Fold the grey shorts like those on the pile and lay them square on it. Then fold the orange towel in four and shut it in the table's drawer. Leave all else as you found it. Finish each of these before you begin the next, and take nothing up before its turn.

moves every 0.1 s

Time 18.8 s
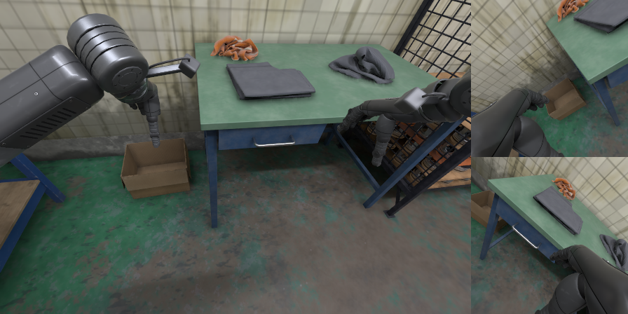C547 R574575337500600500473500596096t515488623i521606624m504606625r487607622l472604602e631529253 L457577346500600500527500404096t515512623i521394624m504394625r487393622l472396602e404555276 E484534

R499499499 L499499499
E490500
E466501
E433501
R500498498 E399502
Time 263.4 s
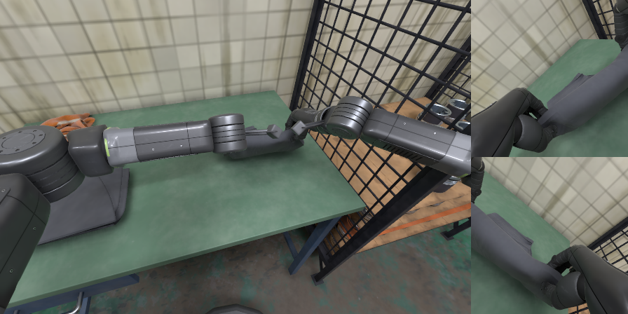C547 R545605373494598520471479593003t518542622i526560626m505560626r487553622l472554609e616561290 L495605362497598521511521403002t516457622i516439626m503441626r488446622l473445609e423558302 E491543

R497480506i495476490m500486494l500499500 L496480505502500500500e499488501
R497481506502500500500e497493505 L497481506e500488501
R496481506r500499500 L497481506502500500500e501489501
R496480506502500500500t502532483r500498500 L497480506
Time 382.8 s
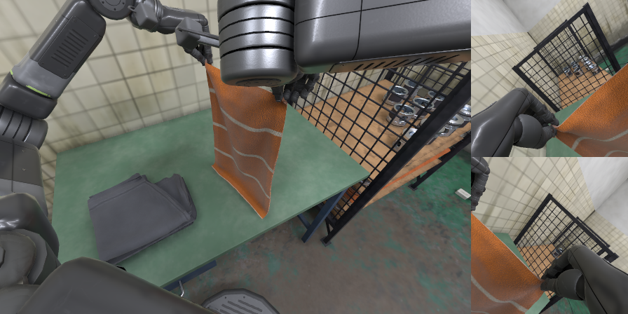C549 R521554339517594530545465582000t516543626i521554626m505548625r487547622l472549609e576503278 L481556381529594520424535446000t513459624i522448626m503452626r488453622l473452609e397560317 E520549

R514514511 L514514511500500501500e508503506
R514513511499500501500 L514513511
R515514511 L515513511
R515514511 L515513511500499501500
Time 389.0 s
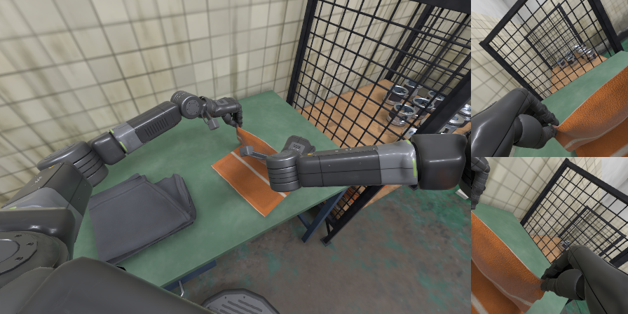C549 R541619352519593533544462581000t516543625i521554626m505548625r487547622l472549609e588549290 L500620395531592522425538446000t513459624i522448626m503452626r488453622l473452609e412587318 E520549

R488513484 L489512485
R489514485502500499500 L489513486501500499500
R489515485502500499500 L489513486501500498500
R489515486502500499500 L489515486501500498500
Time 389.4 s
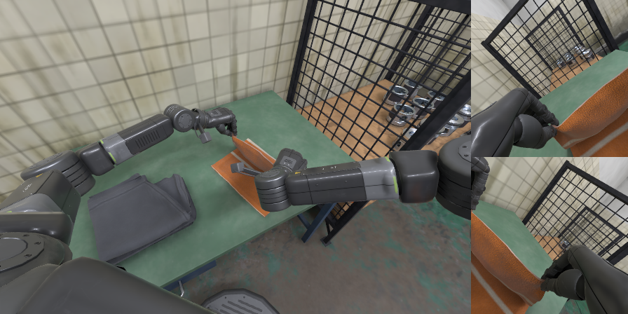C549 R536626347520592535544460580000t516543626i521554626m505548625r487547622l472549609e585557291 L495626390534591523426541447000t513459624i522448626m503452626r488453622l473452609e406589313 E520549

R490516487502500499500 L489515486
R491516487 L490515487501500499500
R492517487502500500500e487513503 L491516488501500499500
R491518488502500500500 L492517488501500498500
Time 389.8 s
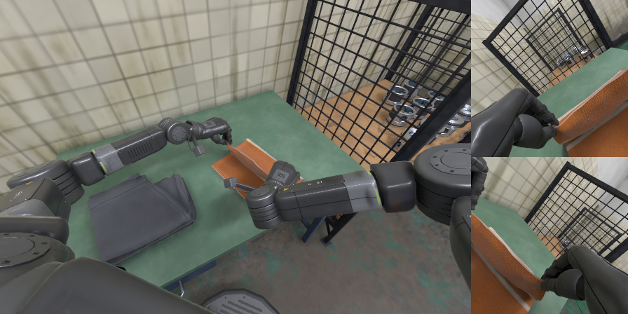C549 R532632342520590538543457579000t516543626i521554626m505548625r487547622l472549609e581562292 L491633386535590524426543448000t513459624i522448626m503452626r488453622l473452609e402590309 E520549

R492518489502500499500 L492517488
R492518490502500499500e491523498 L492518490501500499500
R493519491502500499500e494529495 L493518491502500499500
R494520491e496532492 L494519491
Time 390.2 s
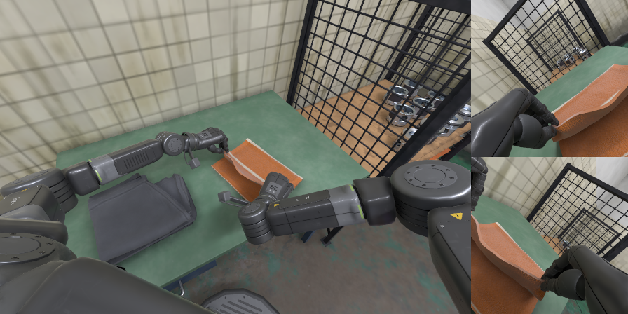C549 R529641339522589540543455578000t516543626i521554626m505548625r487547622l472549609e577571292 L488641382537589526427545448000t513459624i522448626m503452626r488453622l473452609e399592305 E520549

R495520491501500499500e497531491 L495519491501499499500
R496520492e497530490 L496518492
R496520493501500500500e497529489 L496519492501500499500
R497516495502500500500e498523490 L497514495
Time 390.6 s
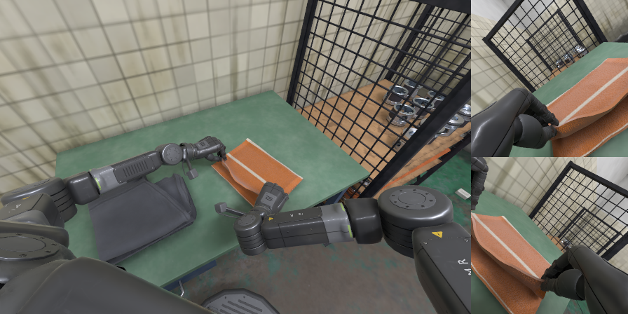C549 R527648337523589540542454578000t516543626i521554626m505548625r487547622l472549609e576583288 L486648380538589527428546448000t513459624i522448626m503452626r488453622l473452609e399596301 E520549

R499512496e498517492 L499511496
L501504498
hold
L500499499
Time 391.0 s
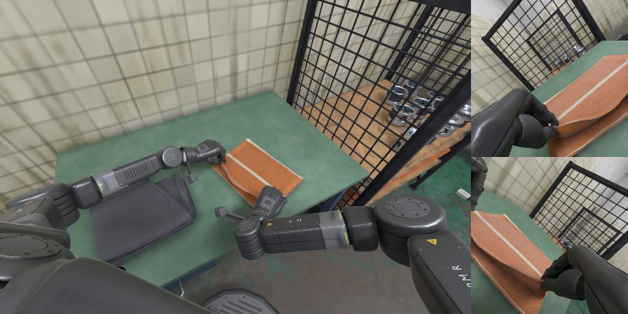C549 R526651336523588541542453577000t516543626i521554626m505548625r487547622l472549609e576588286 L486651379538588527428547449000t513459624i522448626m503452626r488453622l473452609e400598300 E520549

R500499499
hold
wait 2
R502495500 L503494501
R504491502 L505490503
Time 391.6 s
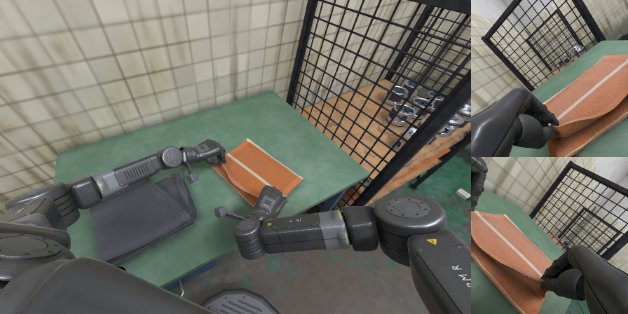C549 R526651336523588541542453577000t516543626i521554626m505548625r487547622l472549609e576588286 L486651379538589527428546449000t513459624i522448626m503452626r488453622l473452609e400598300 E520549

R507485505499500501500 L507484506e500488512
R509481507498500501500 L509481507499500501500e501486515
R511479509 L511478509e504487515
R511479509499500501500 L512479509499500501500
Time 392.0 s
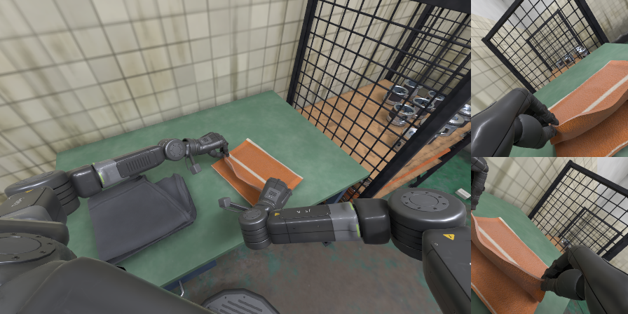C549 R529645339522589539543455578000t516543626i521554626m505548625r487547622l472549609e580583287 L489645382537589526428546448000t513459624i522448626m503452626r488453622l473452609e400593305 E520549

R511479509499500501500 L512479509499500501500
R512480509498500501500 L513480509499500502500
R512480510 L513480510
R513480510499500501500 L513481511500500501500
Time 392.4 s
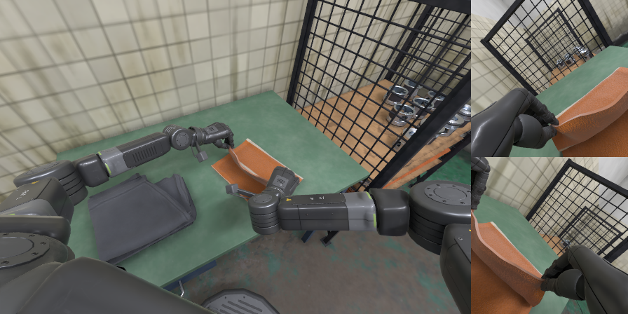C549 R534637343521590537543457579000t516543626i521554626m505548625r487547622l472549609e586577287 L494637387536590525427543448000t513459624i522448626m503452626r488453622l473452609e404591310 E520549

R512481510499500501500e510483501 L513481511499500502500
R513481511498500501500 L514481511
R514482511 L514482511499500502500
R514483511499500501500 L514483511
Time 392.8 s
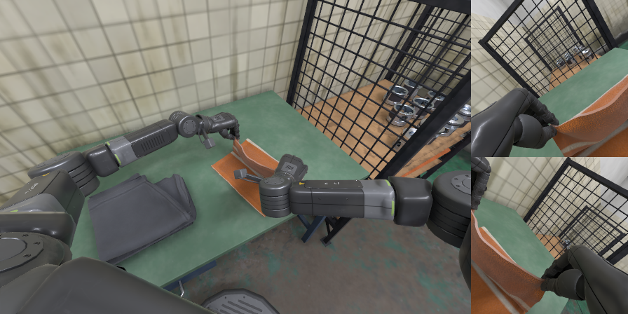C549 R539630348520592535544460580000t516543625i521554626m505548625r487547622l472549609e590571286 L499630392534591523426541447000t513459624i522448626m503452626r488453622l473452609e409589315 E520549

R514482511499500501500 L514483511499500502500
R514483512498500501500 L514483511
R515483512 L515483512499500502500
R515484512499501501500 L515484512
